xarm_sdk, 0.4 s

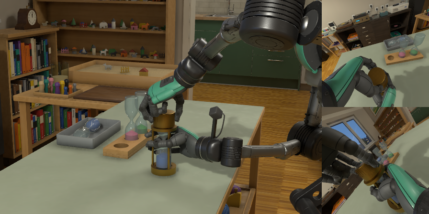R 535 -138 87, 99 3 -15, 5 -99 9, 16, tips 15 31 122, 20 79 126, 3 47 125, -13 61 121, -28 66 109. L 501 -138 154, -5 -36 -93, -99 13 0, 49, tips 15 -14 124, 23 -79 125, 5 -78 125, -9 -40 62, -21 -39 56. Base. Camera 522 1044 477, -1 -97 -24, -100 1 1
right.set_servo_cartesian([535.2, -137.9, 86.5, 150.1, -79.8, 32.4])
right.set_gripper_position(146)
right.move_thumb(15.4, 31.3, 122.1)
right.move_index(19.6, 78.5, 125.7)
right.move_middle(3.4, 47.0, 124.9)
right.move_ring(-12.7, 61.3, 120.8)
right.move_little(-27.7, 65.6, 109.3)
left.set_servo_cartesian([501.0, -138.2, 154.2, 179.8, -21.5, -97.5])
left.set_gripper_position(433)
left.move_thumb(15.3, -14.5, 124.3)
left.move_index(23.5, -78.5, 125.2)
left.move_middle(5.3, -78.2, 124.8)
left.move_ring(-9.5, -40.4, 62.0)
left.move_little(-20.7, -39.3, 55.9)
base.move(0.0, 0.0, 0.0)

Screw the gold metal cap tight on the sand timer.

right.set_servo_cartesian([535.0, -137.8, 87.0, 151.2, -79.6, 31.3])
right.set_gripper_position(18)
right.move_thumb(15.4, 40.2, 120.6)
right.move_index(19.6, 77.9, 125.8)
right.move_middle(5.6, 34.3, 117.7)
right.move_ring(-12.7, 61.2, 120.8)
right.move_little(-27.8, 65.5, 109.3)
left.set_servo_cartesian([501.8, -138.7, 153.8, 179.0, -21.6, -127.3])
left.set_gripper_position(304)
left.move_thumb(18.2, -56.3, 111.1)
left.move_index(21.7, -55.7, 120.1)
left.move_middle(5.6, -57.6, 118.7)
left.move_ring(-10.4, -40.4, 57.6)
left.move_little(-20.7, -39.9, 52.7)
base.move(0.2, 0.0, 0.0)
